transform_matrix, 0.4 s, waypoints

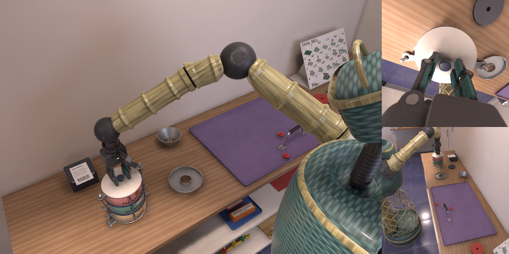R 719 309 210, -1 0 -100, -3 -100 0, 40. Base. Camera -46 583 1087, 59 -49 -65, -65 -76 -3
matrix: 0.999 -0.032 -0.009 0.719 -0.032 -0.999 0.001 0.309 -0.009 -0.001 -1.000 0.210; gripper: 0.040
base: 0.000 0.000 0.000

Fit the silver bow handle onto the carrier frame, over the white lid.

matrix: 0.998 0.059 -0.023 0.707 0.059 -0.998 -0.003 0.260 -0.023 0.002 -1.000 0.248
